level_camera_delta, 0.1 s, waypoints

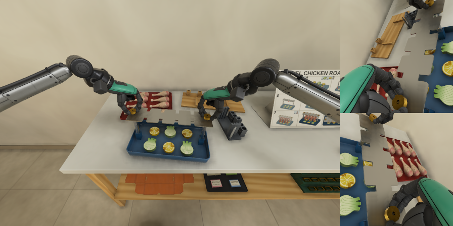R 148 315 350, 0 100 -1, -72 1 69, 19, tips 14 30 124, 23 65 125, 6 63 125, -10 40 61, -21 40 55. L -152 313 382, 0 100 0, -79 0 -61, 20, tips 17 -29 124, 24 -64 125, 6 -65 125, -10 -40 61, -21 -39 55. Base. Head 0 34. Camera 499, 0 65 76, 100 0 0

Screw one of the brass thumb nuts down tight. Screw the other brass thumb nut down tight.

R499499501501581500486t502508498i499496499m500496499r500500497l500500499 L500499501501581499486t499492498i500504499m500504499r500499497l500500498 B500500500 E499500
